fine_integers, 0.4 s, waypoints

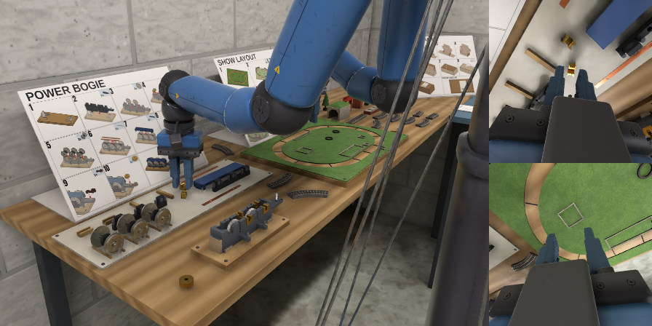R 305 -400 117, 0 0 -100, -64 -77 0, 40. L 501 -14 47, 0 0 -100, -97 -24 0, 20. Base. Camera 33 772 460, 34 -86 -37, -93 -37 0
30532,-40038,11718,-29526,10720,9,3971,50143,-1407,4697,-24759,19338,-82,2024,0,0,0

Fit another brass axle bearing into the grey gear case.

30522,-40032,11701,-29527,10720,9,3971,49916,-1423,2954,-24848,19226,-73,724,2,14,1
